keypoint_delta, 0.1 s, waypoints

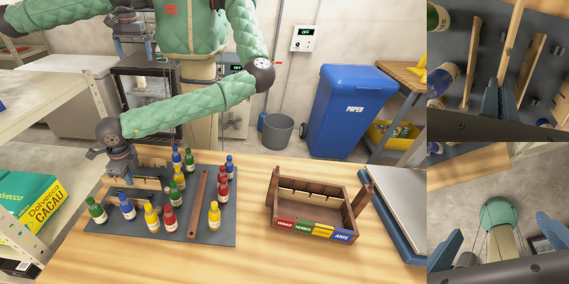R -312 245 856, 0 100 0, -98 0 18, 110. L -293 552 478, 0 100 -1, 11 1 99, 3. Base. Camera 643, 0 62 78, 100 1 0

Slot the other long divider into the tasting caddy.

R500500500500500500500499500 L526426489499500498500500507 B500499500
